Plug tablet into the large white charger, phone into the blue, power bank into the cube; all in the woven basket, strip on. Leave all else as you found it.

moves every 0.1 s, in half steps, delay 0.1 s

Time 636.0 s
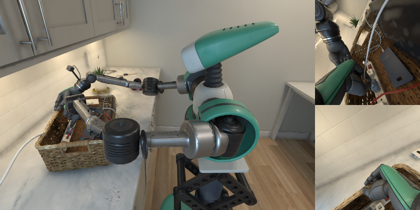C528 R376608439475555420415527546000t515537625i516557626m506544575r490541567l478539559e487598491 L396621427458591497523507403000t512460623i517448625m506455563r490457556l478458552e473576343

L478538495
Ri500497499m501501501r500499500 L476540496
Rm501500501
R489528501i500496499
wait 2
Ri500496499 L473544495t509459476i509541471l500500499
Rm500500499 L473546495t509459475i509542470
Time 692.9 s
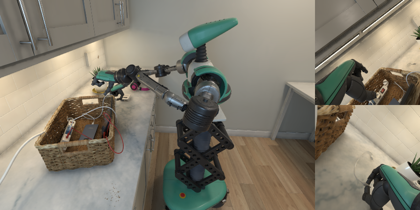C528 R428640525495600500400495507000t517535606i519553608m506545563r490543556l478542551e505605593 L428583449445582518578558475055t515500626i514403626m506456574r490460566l478461559e533574376

hold
hold
Li500499500
hold
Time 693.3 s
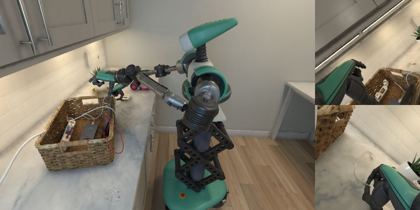C528 R428640525495600500400495507000t517535606i519553608m506545563r490543556l478542551e505605593 L428583449445582518578558475071t515512623i515394623m506456574r490460566l478461559e533574376

hold
R502484504508496512500 L497500528505502487500t500492501i500503501
R501470506517492523500 L493500556512504473500t500487502i500508502
R502464508520490528500 L492498572513504467500t501486500i500511502
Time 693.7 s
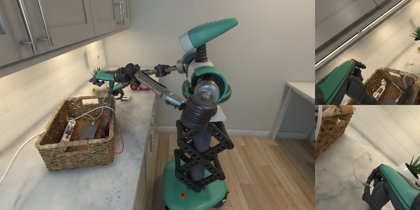C528 R428637526487599506401487504000t517535606i519553608m506545563r490543556l478542551e505605595 L428583454454586522583551476063t515505624i515397625m506456574r490460566l478461559e528572378

R500466509519490526500 L491500570513504467500t500487494i500513501
R502466508519490526500 L492500568513504467500t500489488i500512494
R503464507521490526500 L494500567513504467500t501489484i500510490
R502466508522490527500 L494502567513504467500t501491487i500510483
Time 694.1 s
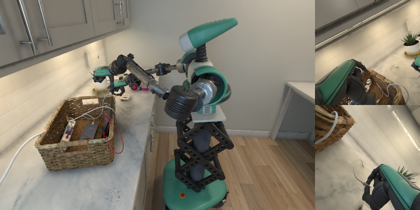C528 R427630528467593518406468493000t517535606i519553608m506545563r490543556l478542551e507603598 L427584470476592532592532477038t516489614i515415621m506456574r490460566l478461559e515568386

R500466509520488528500 L492502568513504467500t501488493i501510487e448478549
R502466508519488526500e509486520 L489506567513504467500t501489497i502510492e452482549
R502466510519490526500 L488510565513504467500t501489499i501510498e454492548
R500464509520490528500 L489518562513504467500i501511500e453500551
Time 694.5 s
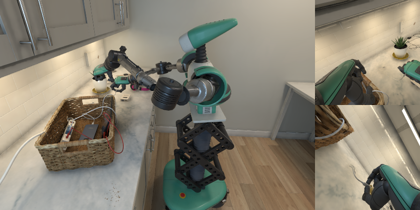C528 R427623530450582526414453481000t517535606i519553608m506545563r490543556l478542551e508601601 L426585483497591541596513476021t517477607i517426608m506456574r490460566l478461559e507565394

R502470508519490526500 L489526558513504467500t499503499i500501499r500500499e458508548
R502468510519490526500 L486530555514504469500t499507500i500501500r500501500e459514550
R502468510521490526500 L483536554513504467500t500501500i500502500r500501500e461516553
R499468512522490527500 L484536556513504467500r500500501
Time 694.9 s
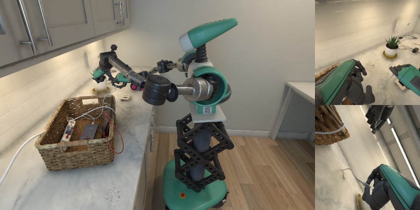C528 R426615533431564533428440466000t517535606i519553608m506545563r490543556l478542551e511599605 L423591497524583550596489473018t516478606i517432608m506456574r490460566l478461559e495567408

R498466510520488528500 L485536558514504469500
R501470511519490526500 L489544562514502469500t501496500
R501468511519490526500 L495544571513502470500t500499500i500502499r500500499
R499468512520490528500 L513546580509502481500t500497499i501504498m500500498r500500497l501500498
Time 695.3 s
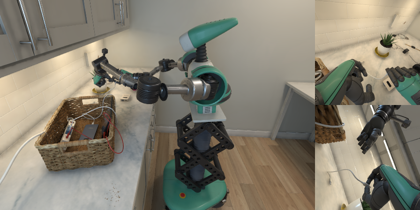C528 R425607535417544534444433451000t517535606i519553608m506545563r490543556l478542551e515597609 L422600511543570557590470468012t517473606i517435608m506457574r490460566l478461559e488573422

R499470512519490526500 L524540579505502491500t500499500i500501500m500500501r500500499l501500500
R501480506512492516500 L519526551t500499500i500502500m499500500
L508508518i499498501m500500501r500500501l500500501
Lr500500501
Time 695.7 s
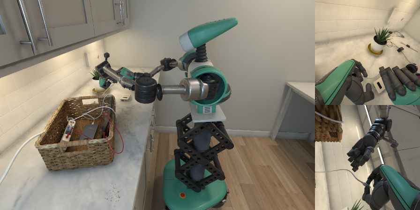C528 R425602537410530533456431442000t517535606i519553608m506545563r490543556l478542551e518597612 L425605522547567558588467467010t517471606i518436607m506457574r490460565l479461559e486576427

hold
hold
hold
hold
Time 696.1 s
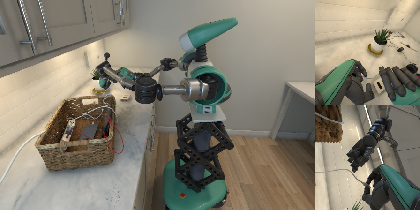C528 R425602536410530533456431443000t517535606i519553608m506545563r490543556l478542551e518597612 L425605522546567558589468467011t517471606i517435608m506457574r490460566l479461559e486576427

L501498502
hold
L498500501
hold
hold
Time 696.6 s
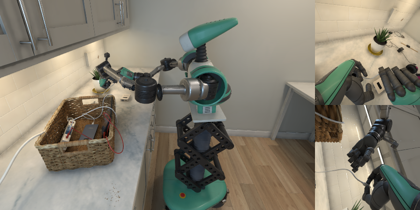C528 R425602536411530533456431443000t517535606i519553608m506545563r490543556l478542551e518597612 L425605522546567558589468467011t517471606i517435608m506457574r490460566l479461559e486576428

L502498510501500497500e497494508
L500496520503502497500e494494520
L499496527502504495500
L499494527
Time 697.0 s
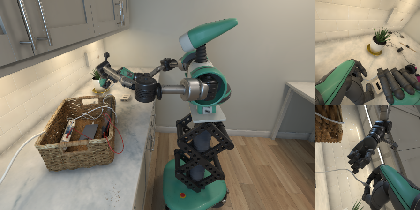C528 R425603536411530533456431443000t517535606i519553608m506545563r490543556l478542551e518597612 L425605524548566558588467466011t517471606i517435608m506457574r490460566l479461559e485576430

L501496526500502496500
L500496524503502497500
L504498522
L507500519
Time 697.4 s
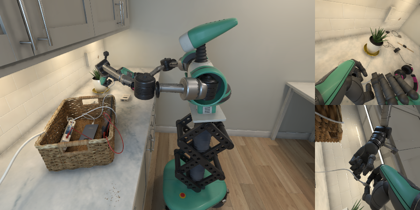C528 R425602536411530533456431443000t517535606i519553608m506545563r490543556l478542551e518597612 L425604530551563558586464464011t517471606i517435608m506457574r490460566l479461559e484576437

L507500515
L507502510
hold
L501500502
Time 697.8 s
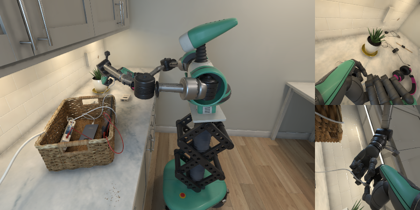C528 R425602536411530533456431443000t517535606i519553608m506545563r490543556l478542551e518597612 L426605533551563558586464463011t517471606i517435608m506457574r490460566l479461559e484576437

hold
hold
L503500501
L503504501
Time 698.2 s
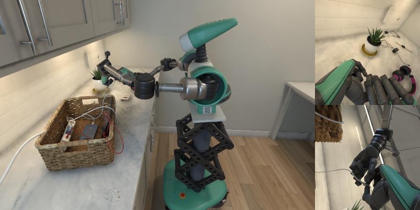C528 R425602536411530533456431443000t517535606i519553608m506545563r490543556l478542551e518597612 L426605533551563558586464464011t517471606i517435608m506457574r490460566l479461559e484576438

L501506502
hold
L501502502
hold
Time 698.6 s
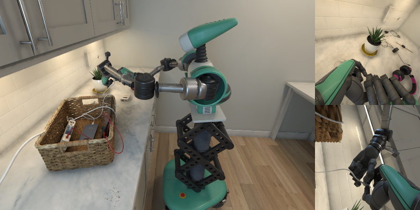C528 R425602536411530533456431443000t517535606i519553608m506545563r490543556l478542551e518597612 L426606534551563558586464464011t517471606i517435608m506457574r490460566l479461559e484576438

L500500500
hold
Lt500498500i500503500
Lt501495500i501505500
hold
Li500505500
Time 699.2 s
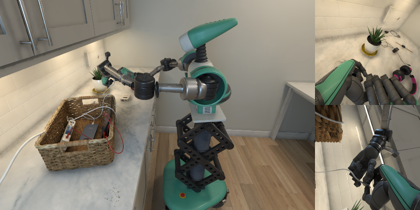C528 R425602536411530533456431443000t517535606i519553608m506545563r490543556l478542551e518597612 L426606534551563558586464464006t518469606i518438608m506457574r490460566l479461559e484577438

Lt500498500i500505500
Li501505500
Lt500498500i501505500
Lt500502500i501505500
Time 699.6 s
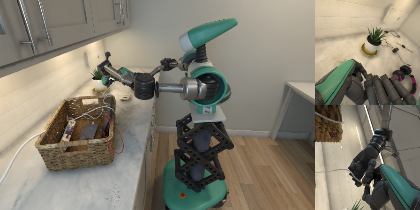C528 R425602536411530533456431443000t517535606i519553608m506545563r490543556l478542551e518597612 L426606534551563558586464464001t518466606i519444608m506457574r490460566l479461559e484577438

Lt500501500i500503500
Lt500498499i500501499r500500499
Li500501498m500500497r500500497l500500497
hold
